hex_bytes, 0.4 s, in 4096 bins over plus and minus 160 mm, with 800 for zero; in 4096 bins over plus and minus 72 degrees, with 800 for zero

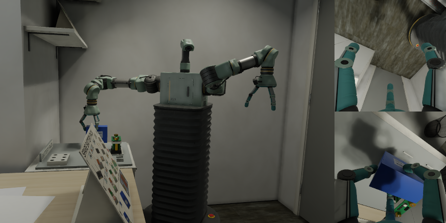R -450 348 1676, 0 100 0, 98 0 20, 64, tips 0 -39 144, 35 20 144, -35 20 144. L 470 136 1329, 0 100 0, -93 0 36, 142, tips 0 82 147, 71 -41 147, -71 -41 147. Base. Camera 470, 0 13 99, 100 -3 0

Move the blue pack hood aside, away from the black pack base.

90A4F98D18018007F1A7A800800800800800800800800800800800800800800800000800800800800800800800800800800800800
